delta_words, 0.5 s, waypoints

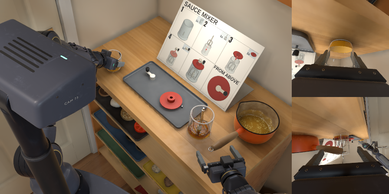R 243 979 584, -17 37 91, -98 0 -18, 110. L -139 1031 1093, 39 64 66, -86 0 51, 76. Base. Camera 1065, 0 76 65, 100 0 0

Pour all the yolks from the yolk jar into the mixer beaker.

R right 0 L up 25 tipaway 0 close 10 B500500500
